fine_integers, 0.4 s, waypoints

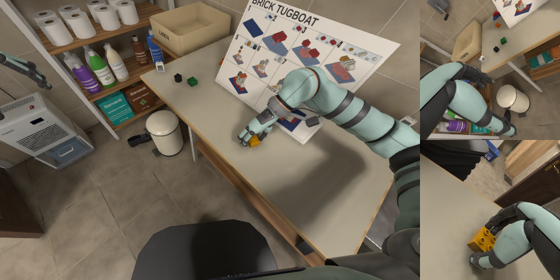R 398 -177 914, -1 0 -100, -24 97 0, 43, tips 13 10 104, 17 66 105, 3 66 105. L 398 304 1130, 0 0 -100, -87 49 0, 74, tips 12 4 105, 18 -83 106, 3 -82 105. Base. Camera 144 -8 1336, 54 -7 -84, -11 -99 2
39802,-17735,91426,3832,-31049,35,4298,1309,1014,10444,1743,6572,10517,327,6572,10519,39791,30425,112973,-15797,27142,-67,7386,1247,396,10480,1793,-8287,10565,331,-8215,10516,0,0,0

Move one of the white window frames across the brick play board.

39797,-17764,91964,3831,-31048,37,4885,1309,914,10444,1741,6952,10482,330,6979,10486,39789,30386,112979,-15795,27141,-61,7437,1242,396,10478,1787,-8284,10566,338,-8176,10506,-3,-14,10
